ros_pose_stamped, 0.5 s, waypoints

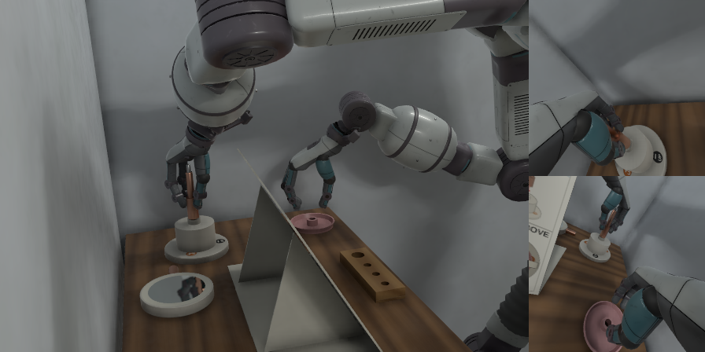R 472 -259 69, 1 0 -100, 100 -7 1, 44, tips 21 26 153, 34 90 155, 9 90 154. L 732 -112 130, 0 1 -100, -84 54 0, 15, tips 21 -40 153, 34 -77 155, 8 -74 154. Base. Camera 385 1074 551, 14 -95 -29, -99 -13 -6
right_pose: {position: {x: 0.4719, y: -0.2591, z: 0.0690}, orientation: {x: 0.732, y: 0.681, z: 0.002, w: 0.004}}
right_gripper: {position: 0.0437}
right_thumb: {thumb_x: 0.0211, thumb_y: 0.0263, thumb_z: 0.1528}
right_index: {index_x: 0.0335, index_y: 0.0904, index_z: 0.1545}
right_middle: {middle_x: 0.0087, middle_y: 0.0905, middle_z: 0.1540}
left_pose: {position: {x: 0.7325, y: -0.1117, z: 0.1299}, orientation: {x: -0.481, y: 0.877, z: 0.005, w: 0.005}}
left_gripper: {position: 0.0154}
left_thumb: {thumb_x: 0.0208, thumb_y: -0.0396, thumb_z: 0.1530}
left_index: {index_x: 0.0335, index_y: -0.0771, index_z: 0.1547}
left_middle: {middle_x: 0.0081, middle_y: -0.0737, middle_z: 0.1538}
base: {forward: 0.0000, left: 0.0000, turn_left: 0.000}

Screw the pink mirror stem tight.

right_pose: {position: {x: 0.4719, y: -0.2597, z: 0.0687}, orientation: {x: 0.732, y: 0.681, z: 0.002, w: 0.004}}
right_gripper: {position: 0.0440}
right_thumb: {thumb_x: 0.0212, thumb_y: 0.0261, thumb_z: 0.1528}
right_index: {index_x: 0.0335, index_y: 0.0910, index_z: 0.1545}
left_pose: {position: {x: 0.7314, y: -0.1139, z: 0.1288}, orientation: {x: -0.404, y: 0.915, z: 0.002, w: -0.002}}
left_gripper: {position: 0.0007}
left_thumb: {thumb_x: 0.0231, thumb_y: -0.0572, thumb_z: 0.1479}
left_index: {index_x: 0.0320, index_y: -0.0668, index_z: 0.1515}
left_middle: {middle_x: 0.0080, middle_y: -0.0662, middle_z: 0.1507}
base: {forward: 0.0000, left: -0.0001, turn_left: 0.000}
